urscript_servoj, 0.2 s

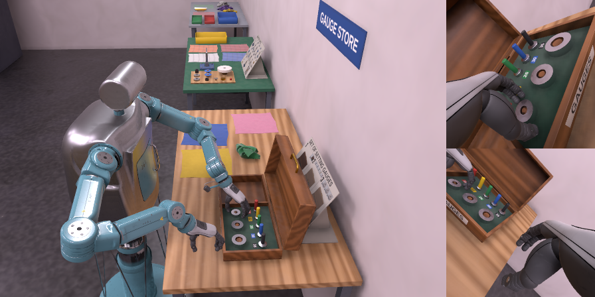R joints 62 84 -71 130 55 -52 43, 411 -316 169, 0 1 -100, 97 24 1, 61, tips 15 9 125, 24 85 126, 7 85 126. L joints 63 20 -86 93 28 -64 62, 497 13 43, 0 0 -100, -94 34 0, 55, tips 15 -13 124, 24 -84 125, 7 -81 125. Torso joints 379. Base. Camera 552 -1202 1143, -8 84 -53, 100 10 0
servoj([1.0814, 1.4629, -1.2315, 2.2739, 0.9582, -0.9128, 0.7433]) # right
rq_move(94) # right
set_thumb([0.015, 0.009, 0.125]) # right
set_index([0.024, 0.085, 0.126]) # right
set_middle([0.007, 0.085, 0.126]) # right
servoj([1.0980, 0.3545, -1.4966, 1.6181, 0.4889, -1.1203, 1.0836]) # left
rq_move(109) # left
set_thumb([0.015, -0.013, 0.124]) # left
set_index([0.024, -0.084, 0.125]) # left
set_middle([0.007, -0.081, 0.125]) # left
set_torso([0.379])
set_base([0.000, 0.000, 0.0000])

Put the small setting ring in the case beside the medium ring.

set_index([0.024, 0.084, 0.126]) # right
set_middle([0.007, 0.084, 0.126]) # right
servoj([1.1117, 0.3603, -1.4865, 1.6409, 0.5052, -1.1428, 1.0794]) # left
rq_move(111) # left
set_index([0.024, -0.081, 0.125]) # left
